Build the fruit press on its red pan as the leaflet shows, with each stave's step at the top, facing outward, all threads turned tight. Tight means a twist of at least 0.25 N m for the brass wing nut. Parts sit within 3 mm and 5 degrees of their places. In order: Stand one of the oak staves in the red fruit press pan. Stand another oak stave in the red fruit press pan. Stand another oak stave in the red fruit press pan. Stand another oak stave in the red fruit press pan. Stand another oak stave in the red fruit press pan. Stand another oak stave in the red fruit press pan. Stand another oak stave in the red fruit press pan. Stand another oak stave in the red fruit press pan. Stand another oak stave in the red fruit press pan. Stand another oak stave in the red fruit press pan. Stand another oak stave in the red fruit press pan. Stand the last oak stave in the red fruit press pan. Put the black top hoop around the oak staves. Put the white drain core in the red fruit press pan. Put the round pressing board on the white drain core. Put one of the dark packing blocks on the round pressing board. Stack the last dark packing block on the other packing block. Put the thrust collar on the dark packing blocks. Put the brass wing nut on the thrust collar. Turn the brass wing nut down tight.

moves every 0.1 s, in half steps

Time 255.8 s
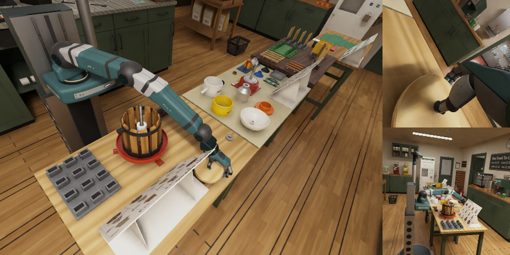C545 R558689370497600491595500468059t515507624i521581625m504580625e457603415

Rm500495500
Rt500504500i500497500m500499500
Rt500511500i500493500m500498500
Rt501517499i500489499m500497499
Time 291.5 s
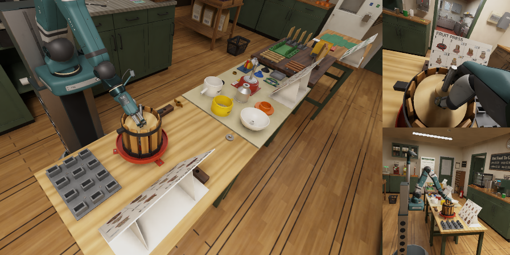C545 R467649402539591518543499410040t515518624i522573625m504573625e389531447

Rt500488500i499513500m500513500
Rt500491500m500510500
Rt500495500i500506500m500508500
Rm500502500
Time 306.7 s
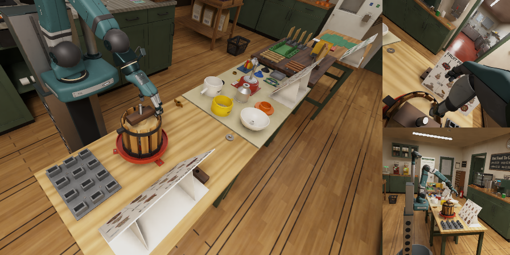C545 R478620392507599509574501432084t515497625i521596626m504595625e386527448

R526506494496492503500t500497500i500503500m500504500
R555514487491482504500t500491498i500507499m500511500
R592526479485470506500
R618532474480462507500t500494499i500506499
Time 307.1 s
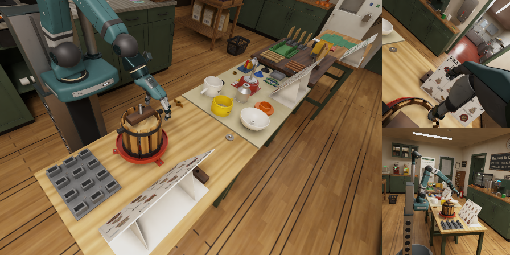C545 R488622390503600504581500441096t515490623i522602625m504604626e395529442

R630536472477458508500
R633538472477458508500
R632538473475460507500
R630538472475460507500
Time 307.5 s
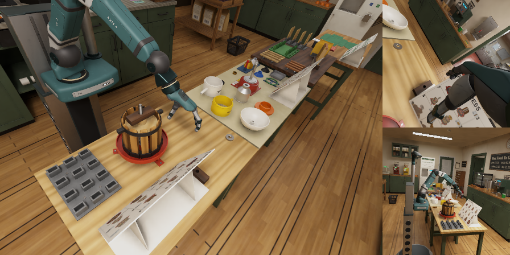C545 R515630383497599488595499467096t515488623i522606624m504606625e417539432

R628540473474462506500
R625544474475462504500
R614556477476466505500
R597566479479470504500
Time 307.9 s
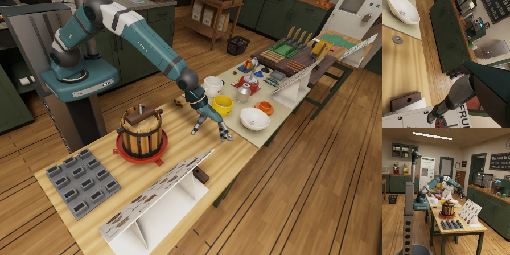C545 R539639377497596471600501493096t515488623i522606624m504606625e437557425

R569570484483480502500
R545568489489486499500
R528568495494492499500
R518570496496494500500
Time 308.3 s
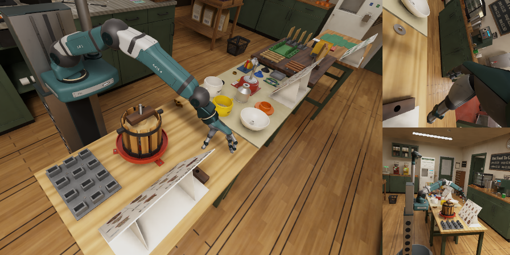C545 R550651374499593464600503504096t515488623i522606624m504606625e446572422

R508574498
R503574499
R500574500
R500574500
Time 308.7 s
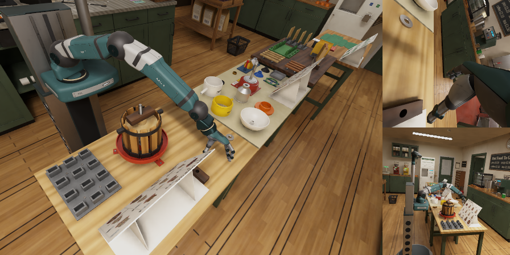C545 R552668373499593462600503506096t515488623i522606624m504606625e450580421

R500572500
R500570500
R500566500
R500556500
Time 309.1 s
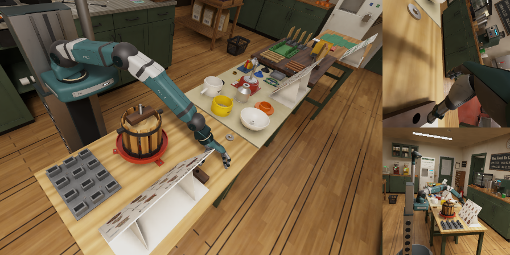C545 R552683373499593462600503506096t515488623i522606624m504606625e453589419

R499532502
R499512502
hold
hold
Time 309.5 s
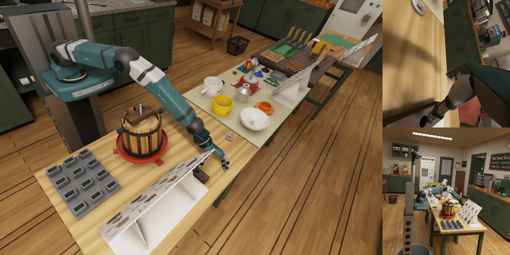C545 R552687373500593462600503506096t515488623i522606624m504606625e453592419

R493510496
R489520491500502500500
R487524490
R492522493
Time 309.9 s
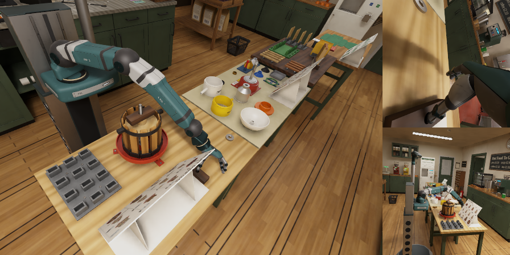C545 R550690372499593462600503505096t515488623i522606624m504606625e453593418

R497518498
R499516497
R500516500
hold
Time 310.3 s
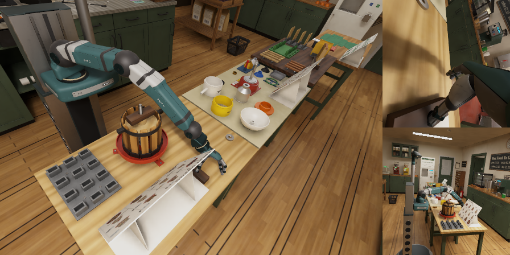C545 R550692371499593462600503505096t513485622i522606624m504606625e454595418

Rt503504502
R500512504t504505502
hold
R502512505t504506502
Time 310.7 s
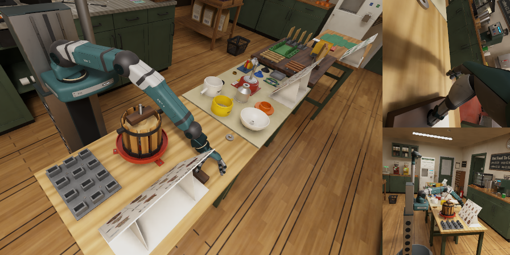C545 R549692371498593462600504505096t514486622i522606624m504606625e453595418

R503512506
R507510508t504506502
R511510513
R515508518500498496500t503507503
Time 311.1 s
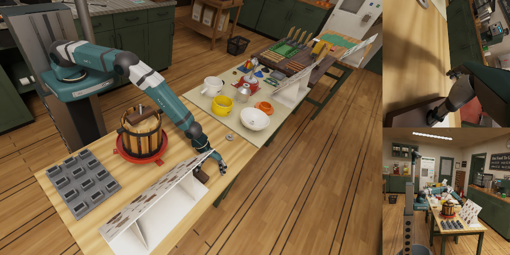C545 R550692371498593463600504505096t514484622i522606624m504606625e454595418

R517508523t504509503
R518506526499496497500t503506502
R514500524499496497500t501502501
R512502520
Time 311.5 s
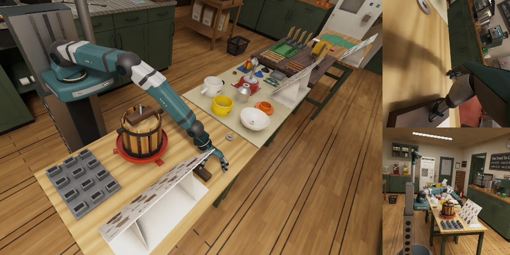C545 R553692375500593462600503507096t515490624i522606624m504606625e455596419

R511502518501498498500t501500500
R509502512t502500500
Rt503500500
hold
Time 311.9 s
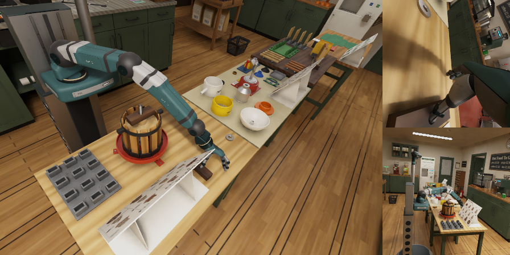C545 R554692377500593462600503508096t515488623i522606624m504606625e455597420

hold
hold
Rt503501501
Rt504501500
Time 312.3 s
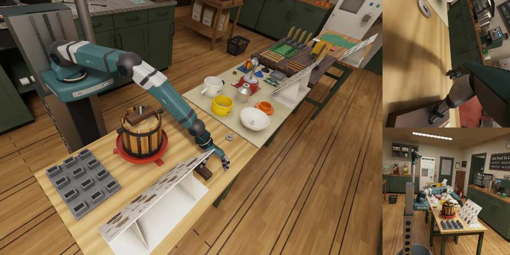C545 R554692377500593463600503508096t515488623i522606624m504606625e455597421

R501500503
R506500515498498499500t503501500
R512502527498496499500
R517502535500494500500
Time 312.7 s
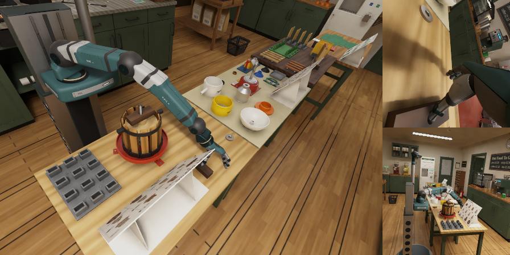C545 R556692381501593462599503510096t516487622i522606624m504606625e456597422

R519502536500494500500t501500500
R519502536500494500500t501498499
R519502536501494498500t501497498
R515500527t501497498
